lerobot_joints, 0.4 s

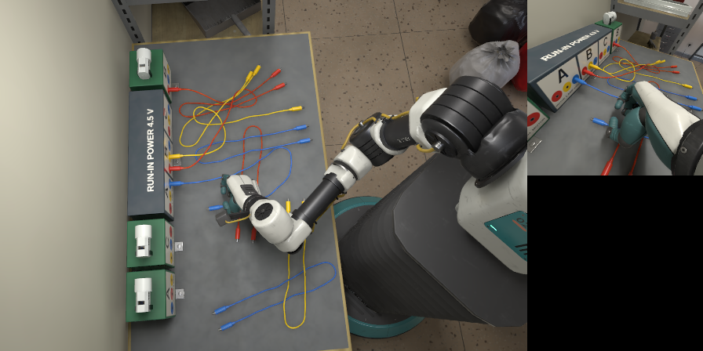R joints -12 17 102 -29 -94 136, 304 -459 60, 38 -27 -89, -57 -82 1, 8, tips 18 30 106, 18 64 108, 6 43 74, -10 40 66, -21 39 59. Torso joints 418. Base. Camera 404 -213 1094, -20 -20 -96, -71 70 0
{"j1.pos": -11.6, "j2.pos": 16.6, "j3.pos": 101.6, "j4.pos": -29.1, "j5.pos": -94.3, "j6.pos": 136.0, "grip.pos": 8, "thumb_x.pos": 17.6, "thumb_y.pos": 30.4, "thumb_z.pos": 106.1, "index_x.pos": 18.0, "index_y.pos": 63.6, "index_z.pos": 107.8, "middle_x.pos": 6.2, "middle_y.pos": 43.3, "middle_z.pos": 74.4, "ring_x.pos": -9.6, "ring_y.pos": 40.2, "ring_z.pos": 66.0, "little_x.pos": -21.5, "little_y.pos": 39.4, "little_z.pos": 59.0, "t1.pos": 418.2, "forward.pos": 0.0, "left.pos": 0.0, "turn_left.pos": 0.0}

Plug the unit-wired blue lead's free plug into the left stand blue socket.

{"j1.pos": -11.7, "j2.pos": 14.9, "j3.pos": 97.2, "j4.pos": -30.5, "j5.pos": -89.2, "j6.pos": 138.0, "grip.pos": 8, "thumb_x.pos": 17.6, "thumb_y.pos": 30.3, "thumb_z.pos": 106.1, "index_x.pos": 18.0, "index_y.pos": 63.4, "index_z.pos": 107.8, "middle_x.pos": 6.1, "middle_y.pos": 43.1, "middle_z.pos": 74.5, "ring_x.pos": -9.6, "ring_y.pos": 40.1, "ring_z.pos": 66.0, "little_x.pos": -21.3, "little_y.pos": 39.5, "little_z.pos": 59.2, "t1.pos": 418.2, "forward.pos": 0.1, "left.pos": 0.0, "turn_left.pos": 0.0}
